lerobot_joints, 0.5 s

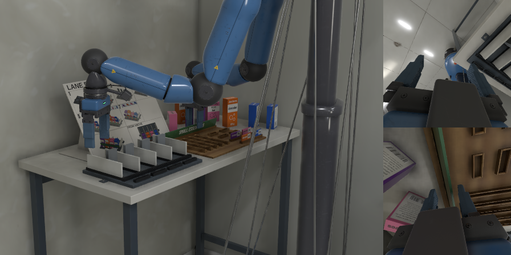R joints 34 6 83 0 -89 80, 403 -431 42, 0 0 -100, -91 40 0, 44. L joints 15 13 97 0 -110 -15, 494 328 175, 0 0 -100, 0 -100 0, 94. Torso joints 832. Base. Camera -195 1865 640, 25 -94 -25, -97 -26 0
{"right_j1.pos": 33.7, "right_j2.pos": 5.5, "right_j3.pos": 83.0, "right_j4.pos": 0.0, "right_j5.pos": -88.5, "right_j6.pos": 80.1, "right_grip.pos": 47, "left_j1.pos": 15.1, "left_j2.pos": 13.1, "left_j3.pos": 97.3, "left_j4.pos": 0.0, "left_j5.pos": -110.2, "left_j6.pos": -15.1, "left_grip.pos": 100, "t1.pos": 831.8, "forward.pos": 0.0, "left.pos": 0.0, "turn_left.pos": 0.0}

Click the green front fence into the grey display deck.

{"right_j1.pos": 33.7, "right_j2.pos": 5.8, "right_j3.pos": 81.6, "right_j4.pos": 0.0, "right_j5.pos": -87.4, "right_j6.pos": 80.1, "right_grip.pos": 5, "left_j1.pos": 15.1, "left_j2.pos": 13.1, "left_j3.pos": 97.3, "left_j4.pos": 0.0, "left_j5.pos": -110.2, "left_j6.pos": -15.1, "left_grip.pos": 100, "t1.pos": 831.8, "forward.pos": 0.0, "left.pos": -0.1, "turn_left.pos": 0.0}
